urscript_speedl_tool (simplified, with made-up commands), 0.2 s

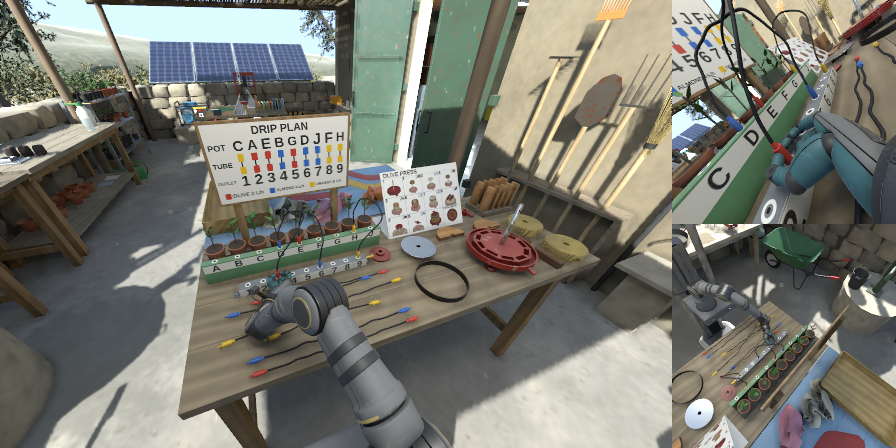R -210 625 601, -48 11 87, 88 8 47, 4, tips 17 27 90, 16 50 92, 5 38 53. Base. Head -20 34. Camera 1513, 0 56 83, 100 0 0

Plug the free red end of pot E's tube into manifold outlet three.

speedl(in_tool([0.003, -0.005, -0.036, 0.04, -0.04, -0.01]), a=5)
rq_move(230)
set_thumb([-0.005, -0.011, 0.000])
set_index([-0.006, 0.012, 0.001])
set_middle([0.000, 0.000, 0.000])
set_base([0.000, 0.000, 0.00])
set_head([0.00, 0.00])
